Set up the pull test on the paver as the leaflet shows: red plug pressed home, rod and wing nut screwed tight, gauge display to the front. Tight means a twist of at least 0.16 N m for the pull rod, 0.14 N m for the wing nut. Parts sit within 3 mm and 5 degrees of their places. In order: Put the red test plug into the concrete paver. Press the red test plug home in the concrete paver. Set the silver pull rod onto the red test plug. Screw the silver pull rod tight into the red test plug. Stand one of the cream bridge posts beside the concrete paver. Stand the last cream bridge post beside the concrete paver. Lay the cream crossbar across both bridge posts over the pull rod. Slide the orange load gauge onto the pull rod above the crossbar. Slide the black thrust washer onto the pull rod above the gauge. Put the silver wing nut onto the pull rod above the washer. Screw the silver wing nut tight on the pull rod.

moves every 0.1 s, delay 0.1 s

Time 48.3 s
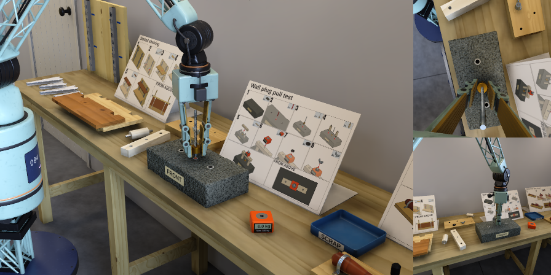C523 R493660616500600500595500531029e414495648

hold
hold
R500500500500503500500
R500500500500517500500
R500500500500531500500
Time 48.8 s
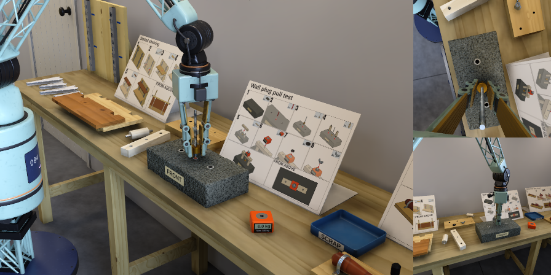C523 R493660616500600500597500526028e414495648

R500500500500539500500
R500500500500540500500
R500500500500540500500
R500500500500540500500
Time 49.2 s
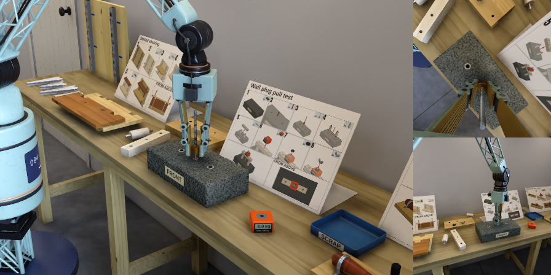C523 R493660616501600500597500476028e414495648

R500500500501540500500
R500500500501540500500
R500500500500540500500
R500500500500540501500
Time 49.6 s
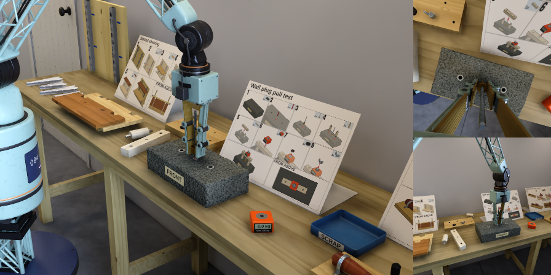C523 R493660616501600501566500425028e414495648

R500500500500539500500
R500500500501540500500
R500500500500540500500
R500500500500540500500
